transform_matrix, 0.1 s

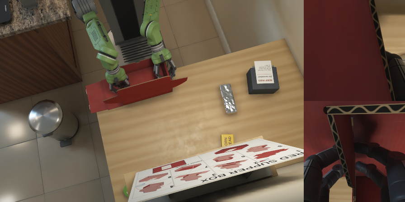R 563 -125 21, 24 -1 -97, 0 100 -1, 0, tips 19 -8 146, 18 5 139, -18 7 143, -18 -8 143. L 581 121 38, 70 14 -70, -10 99 10, 21, tips 19 5 145, 18 -33 146, -18 -23 146, -18 5 145. Base. Camera 1058 0 1253, -30 0 -95, 26 96 -8
right matrix: -0.970 0.001 0.245 0.563 -0.003 1.000 -0.015 -0.125 -0.245 -0.015 -0.969 0.021; gripper: 0.000; thumb: 0.019 -0.008 0.146; index: 0.018 0.005 0.139; middle: -0.018 0.007 0.143; ring: -0.018 -0.008 0.143
left matrix: -0.707 -0.098 0.701 0.581 0.000 0.990 0.139 0.121 -0.708 0.098 -0.700 0.038; gripper: 0.021; thumb: 0.019 0.005 0.145; index: 0.018 -0.033 0.146; middle: -0.018 -0.023 0.146; ring: -0.018 0.005 0.145
base: 0.000 0.000 0.000

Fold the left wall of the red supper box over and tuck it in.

right matrix: -0.971 0.004 0.241 0.561 0.003 1.000 -0.002 -0.123 -0.241 -0.001 -0.971 0.008; thumb: 0.021 0.009 0.138; index: 0.018 -0.013 0.128; middle: -0.018 0.002 0.140; ring: -0.018 -0.003 0.141
left matrix: -0.707 -0.088 0.702 0.581 0.004 0.992 0.130 0.121 -0.707 0.095 -0.701 0.022; gripper: 0.020; thumb: 0.019 0.003 0.144; middle: -0.018 -0.017 0.144; ring: -0.018 0.002 0.144
